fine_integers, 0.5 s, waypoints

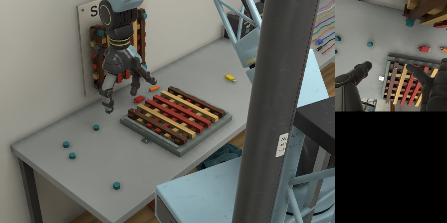R 718 70 935, 0 -2 -100, 47 -88 1, 93, tips 0 -64 176, 30 125 157, 0 52 178, -30 119 162. Camera -377 513 1676, 73 -40 -56, -47 -88 2
71753,6985,93526,30335,7546,-85,9259,0,-6429,17575,3034,12467,15705,0,5160,17789,-3034,11947,16156

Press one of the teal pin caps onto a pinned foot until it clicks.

71911,15570,88318,30345,8165,-30,5616,0,-4807,17489,3034,12498,15677,0,2968,16022,-3034,12447,15670
